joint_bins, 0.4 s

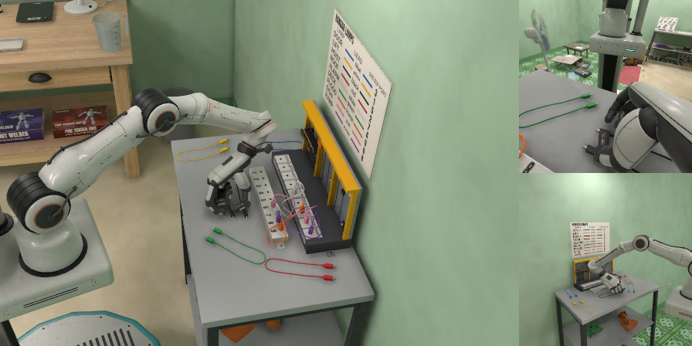R joints -13 63 61 -143 -126 78, 585 34 809, -8 -48 -87, -99 16 0, 10, tips 24 44 154, 25 89 157, 9 61 105, -14 57 94, -30 55 85. Torso joints 510. Base. Camera 66 -1074 2033, 37 66 -65, 89 -45 4

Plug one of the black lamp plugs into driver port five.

127 122 141 122 140 123 19 128 128 128 128 128 128 128 128 128 128 128 128 128 128 128 128 128 128 128
